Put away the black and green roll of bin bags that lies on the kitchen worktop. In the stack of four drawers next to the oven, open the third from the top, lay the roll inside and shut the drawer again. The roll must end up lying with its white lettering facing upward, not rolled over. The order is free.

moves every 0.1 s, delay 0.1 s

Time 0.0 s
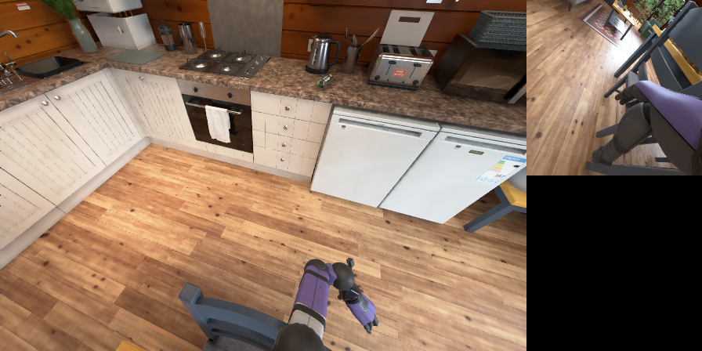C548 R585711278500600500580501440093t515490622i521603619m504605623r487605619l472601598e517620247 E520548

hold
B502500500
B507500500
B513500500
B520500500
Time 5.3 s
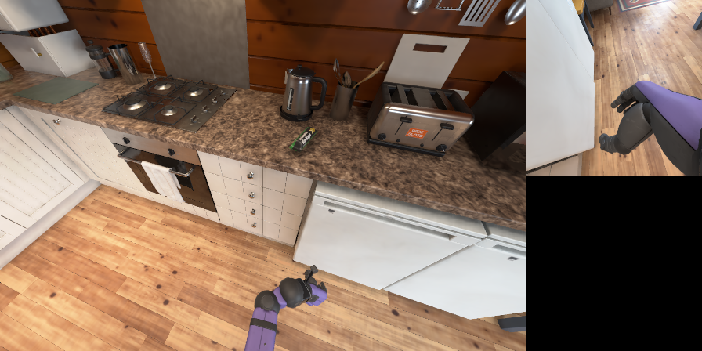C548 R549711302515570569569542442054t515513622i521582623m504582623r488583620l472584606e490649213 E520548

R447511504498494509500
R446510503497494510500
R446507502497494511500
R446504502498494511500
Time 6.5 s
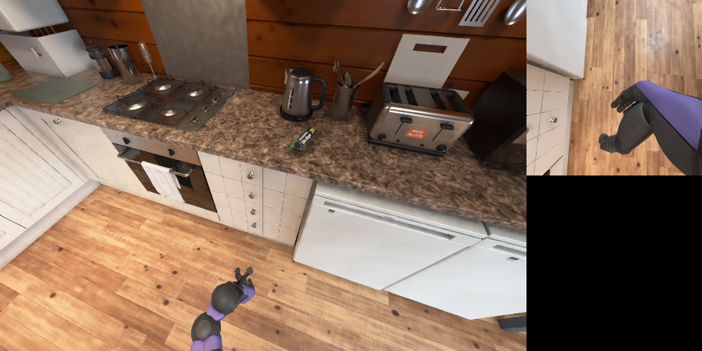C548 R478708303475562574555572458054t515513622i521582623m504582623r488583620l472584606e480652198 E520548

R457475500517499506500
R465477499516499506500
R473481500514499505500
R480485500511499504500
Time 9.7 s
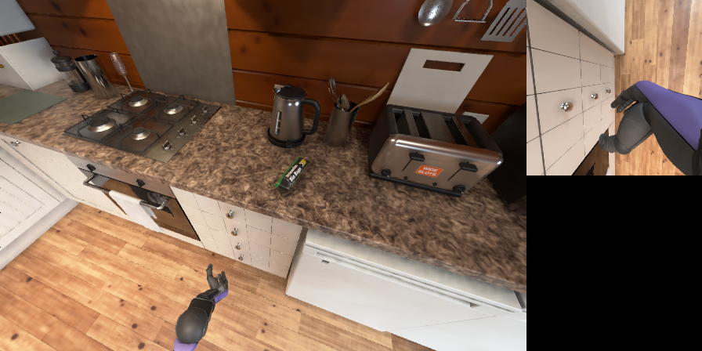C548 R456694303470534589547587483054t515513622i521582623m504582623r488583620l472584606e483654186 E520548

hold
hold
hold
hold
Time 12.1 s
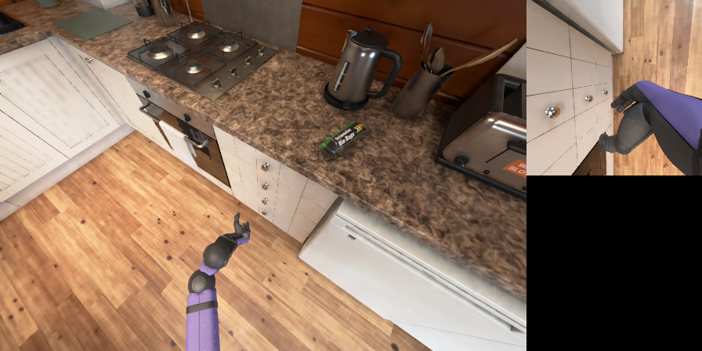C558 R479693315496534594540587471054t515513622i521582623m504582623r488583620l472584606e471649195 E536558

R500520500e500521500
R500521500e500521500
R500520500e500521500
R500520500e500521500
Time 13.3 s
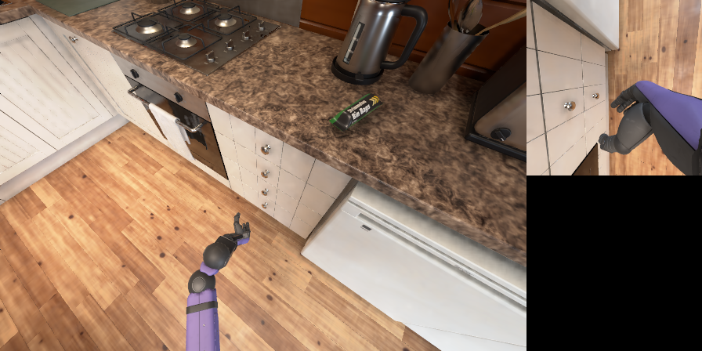C558 R479692315496534594540587471054t515513622i521582623m504582623r488583620l472584606e471649195 E536558

R500510500e500516501
hold
hold
hold
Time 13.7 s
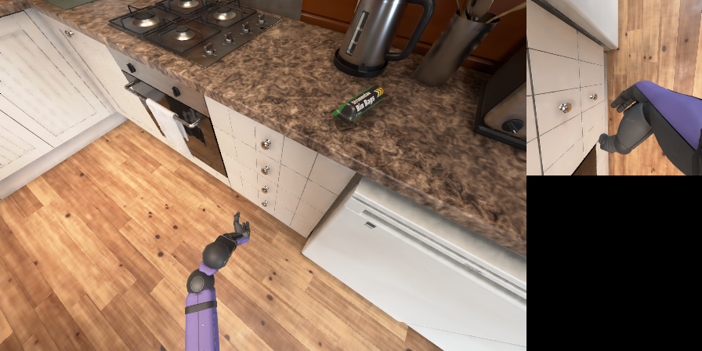C558 R479690315496534594540587471054t515513622i521582623m504582623r488583620l472584606e471651195 E536558

hold
R501502501
R505505507
R510508516
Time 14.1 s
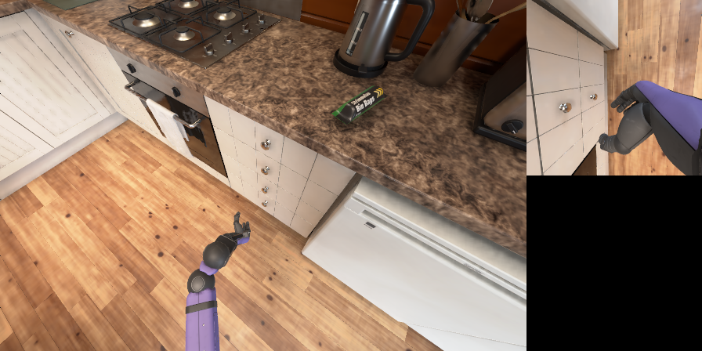C558 R479691316496534594540587471054t515513622i521582623m504582623r488583620l472584606e471650195 E536558

R516513525
R520516532
R524519535
R525520537t500501500r500498500l500498500
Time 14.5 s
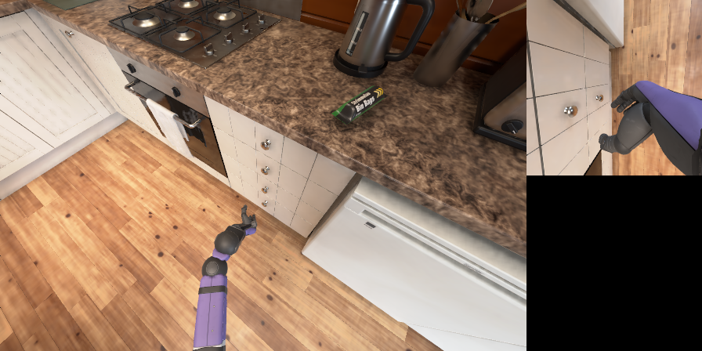C558 R488698329496534594541587471054t515513622i521582623m504582623r488583620l472584606e471649207 E536558

R525520538t500506499i500497500m500499500
R523518537t500502500i500498500m500498500
R519514535t500505499i500497500
R515511531t501510499i500495500m500497500
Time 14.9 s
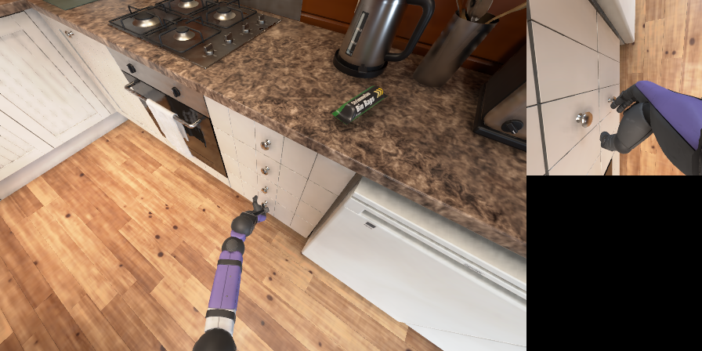C558 R497704343496533594541587471049t515516622i521580623m504581623r488581620l472582606e473646221 E536558

R510508527t500501500i500499500m500499500
R508505522t500496501i500502500l501498501
R505504518m500501500
R505503514t500496500
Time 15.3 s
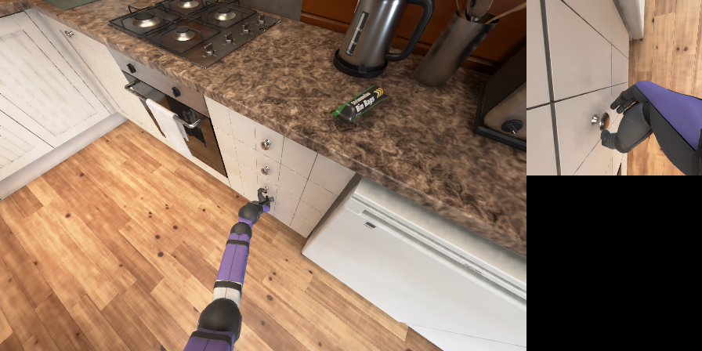C558 R501707354496533594541587471047t515517622i521579623m504579623r488581620l473581606e476640236 E536558

R503501509l499501500
hold
hold
Rt500504500i500496500m500496500r500496500l500496501
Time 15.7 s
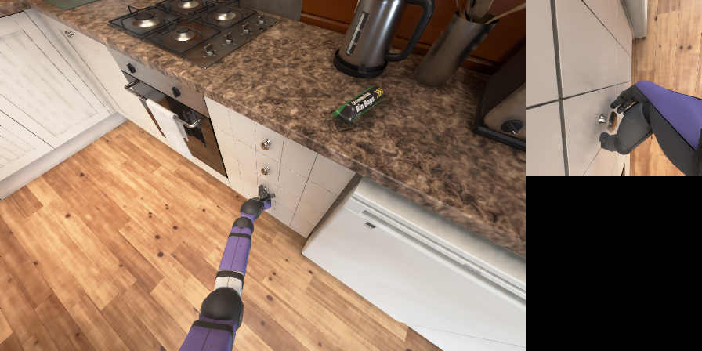C558 R502708358496534594541586471050t515515622i521580623m504580623r488581620l472581607e477636242 E536558

Rt500511500i500488500m500488500r500488500l500488501
Rt500511500m500488500r500488500
Rt500505500i500487499m500488500r500487499l501489500
Rt500500499i500497499m500500499r500493500l501495500
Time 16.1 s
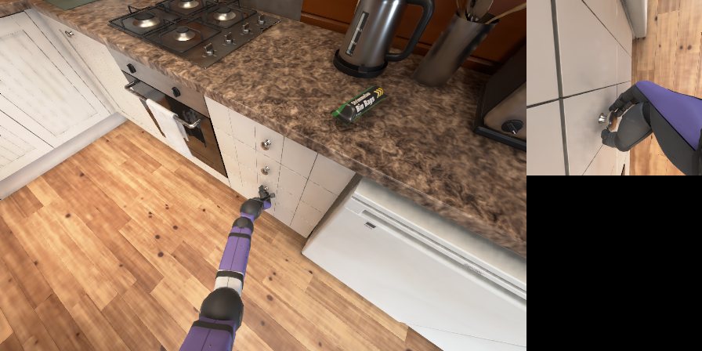C558 R502707358496534594541586471033t515522622i521569623m504569623r488570620l472570608e477636241 E536558

Rt501512496i499493498m500499498r500496500
R501501499t503526491i499488497m500496498
Rt504535486i499483495m500492497
R501502497t504534486i500483495m500493498
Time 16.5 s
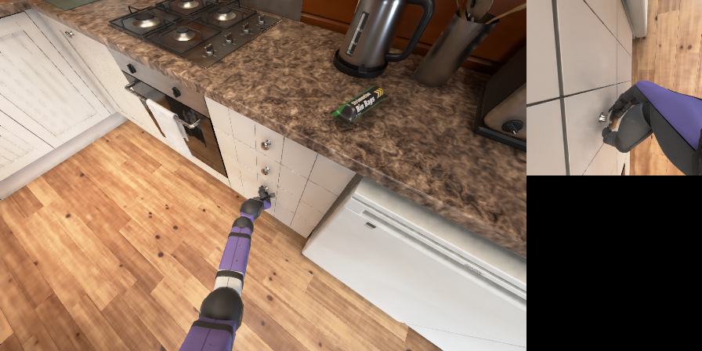C558 R502707358496533594541587471024t515525621i520565622m504563621r488565620l473567608e477636241 E536558

R497503490t505535485i500477493m500492498r500498500l500497500
R492503482i499476493r500495500l500495500
R485503472t504535484i498474492m501493498r500495500l500495500
R479503463i498472491
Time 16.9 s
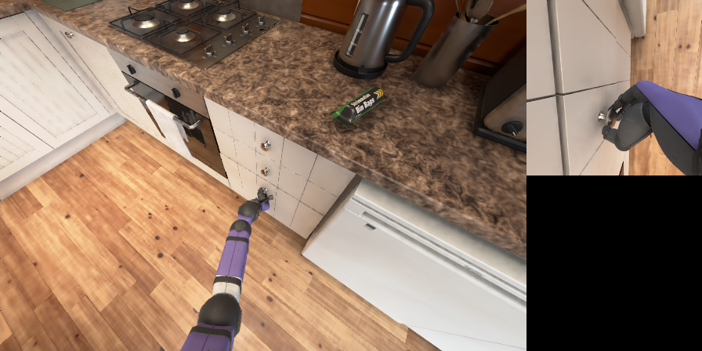C558 R498707354496533594541587471022t516526621i519566623m504561621r488561620l473562608e475640235 E536558

R475503457i501473491
R474503457t503534484m500495498
R475502458500500500500t503533485i501476492
R477501458t500532486i497478493m500497499
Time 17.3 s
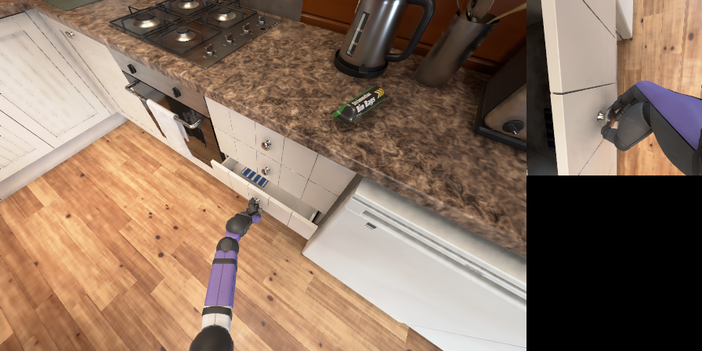C558 R487707338496533594540587471021t518526622i523565623m504559620r488559620l473561608e471647217 E536558

R476501457t499530487i497477493
R475502457t501529488
R475502457t501528488i500478493m500497499
R476502457t500527489
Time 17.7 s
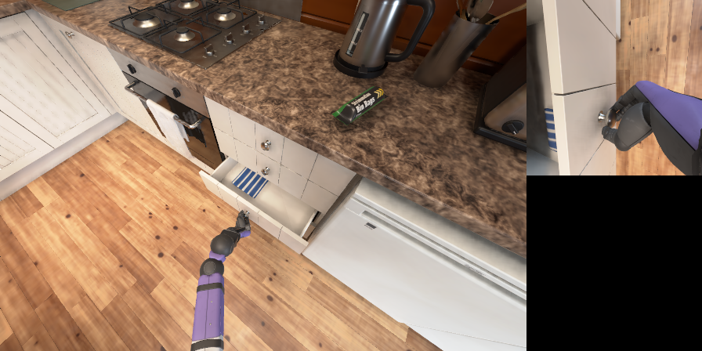C558 R477707325496533594540587471022t516526622i520565623m504560621r488559620l473561608e470650206 E536558

R476501457t500526490i500479494m500498499
R476501457
R476501457
R477501459
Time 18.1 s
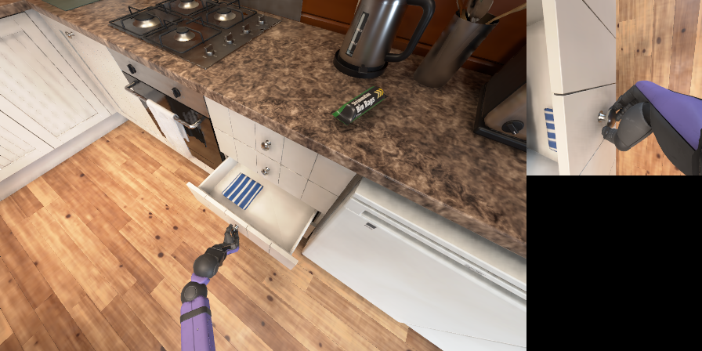C558 R465708307496533594540587471022t516526622i521565623m504560621r488559620l473561608e472651190 E536558

R481501463
R484501468
R489501475
R494501481t499520493i499484496
